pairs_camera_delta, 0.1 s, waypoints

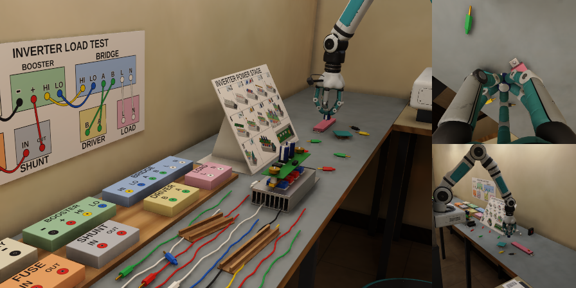R 424 -127 1885, -5 95 31, 46 -25 85, 19, tips 0 -17 145, 16 -6 145, 10 14 145, -10 15 145, -17 -6 146. Base. Camera 523, 5 -95 -30

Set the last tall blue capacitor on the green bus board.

position x=-28 y=+6 z=-75 rotation rx=-0.5 ry=-0.6 rz=+0.1 grip=-15 thumb thumb_x=+0 thumb_y=+12 thumb_z=-7 index index_x=-18 index_y=+6 index_z=-11 middle middle_x=-11 middle_y=-16 middle_z=-11 ring ring_x=+11 ring_y=-15 ring_z=-10 little little_x=+19 little_y=+7 little_z=-11 | base forward=+0 left=+0 turn_left=+0.0
